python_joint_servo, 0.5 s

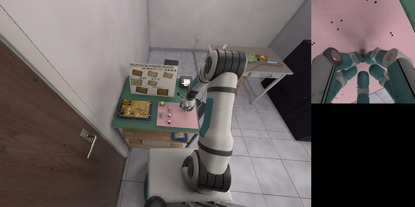R joints 9 44 109 0 27 87, 550 -77 61, 0 0 -100, -10 -99 0, 18, tips 0 -17 147, 16 -5 147, 10 14 147, -10 14 147, -16 -5 146. Torso joints 761. Base. Camera 15 185 897, 58 -1 -82, -2 -100 0
arm.servo_j([0.157, 0.768, 1.896, -0.002, 0.472, 1.516])
arm.gripper.move(0.018)
arm.move_thumb(0.000, -0.017, 0.147)
arm.move_index(0.016, -0.005, 0.147)
arm.move_middle(0.010, 0.014, 0.147)
arm.move_ring(-0.010, 0.014, 0.147)
arm.move_little(-0.016, -0.005, 0.146)
torso.move(0.761)
base.move(0.000, 0.000, 0.000)

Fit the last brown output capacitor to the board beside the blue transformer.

arm.servo_j([0.155, 0.827, 1.874, -0.005, 0.439, 1.516])
arm.move_index(0.016, -0.005, 0.146)
